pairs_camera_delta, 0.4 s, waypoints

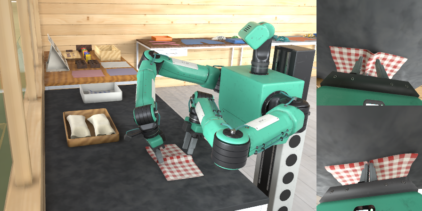R 7 216 1293, 27 87 41, -34 -31 89, 3. L 122 177 1322, -25 94 25, 33 32 -89, 39. Base. Camera 649, 2 -94 -33

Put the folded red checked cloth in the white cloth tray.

R: position x=-20 y=-3 z=-9 rotation rx=+2.1 ry=+1.9 rz=-5.0 grip=-1 | L: position x=-20 y=+5 z=-7 rotation rx=-0.1 ry=-0.4 rz=+0.8 | base forward=+0 left=+0 turn_left=+0.0
